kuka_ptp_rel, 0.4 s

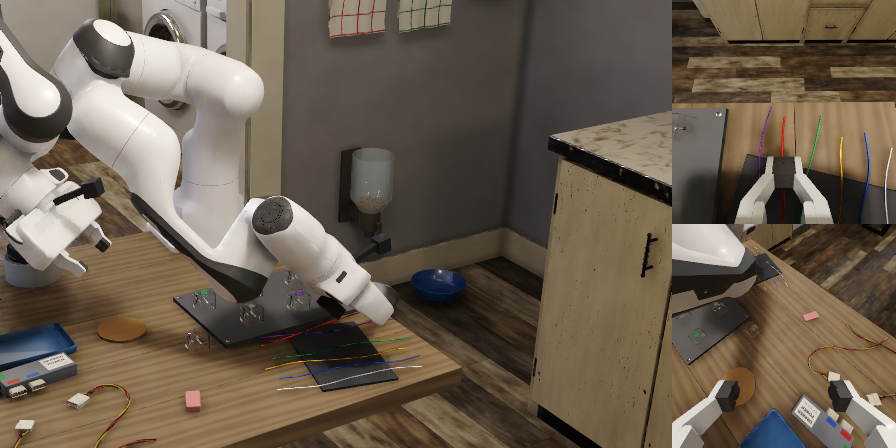R joints -16 -30 76 156 164 15 50, 345 -66 1072, 61 47 -64, 62 -79 1, 80. L joints 89 71 -64 134 42 34 -101, 543 345 939, 9 67 -73, 99 -13 0, 0. Camera 1770 -832 1823, -68 61 -40, 65 76 4

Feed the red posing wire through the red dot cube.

L: PTP_REL {A1 0.72, A2 -1.99, A3 -2.13, A4 -2.27, A5 -4.22, A6 13.19, A7 13.73}
L: GRIP(1.7)
